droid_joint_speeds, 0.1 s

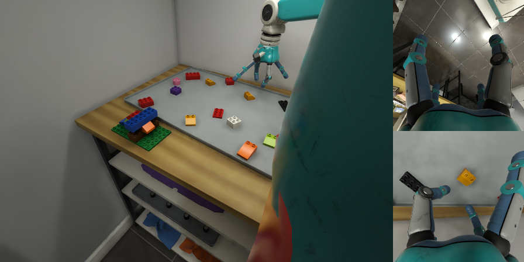R joints 0 66 0 54 71 -76 16, 269 -743 71, 1 1 -100, 64 -77 0, 45, tips 0 -29 123, 96 0 108, 0 29 123, -96 0 108. L joints -55 49 40 137 -113 93 -88, 99 518 185, 0 0 -100, 0 -100 0, 126, tips 0 73 123, 73 0 123, 0 -73 123, -73 0 123. Torso joints 591. Base. Head -58 40. Camera 120 -72 375, 41 -65 -64, -85 -53 0

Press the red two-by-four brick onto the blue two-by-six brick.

[0.11, -0.02, -0.06, -0.09, -0.04, -0.02, -0.02, 0.64, 0.000, 0.000, 0.000, 0.000, 0.000, 0.000, 0.000, 0.000, 0.000, 0.000, 0.000, 0.000, 0.07, 0.06, -0.05, -0.03, 0.00, 0.03, 0.06, 0.00, 0.000, 0.000, 0.000, 0.000, 0.000, 0.000, 0.000, 0.000, 0.000, 0.000, 0.000, 0.000, 0.000, 0.061, 0.000, 0.00, 0.00, 0.00]
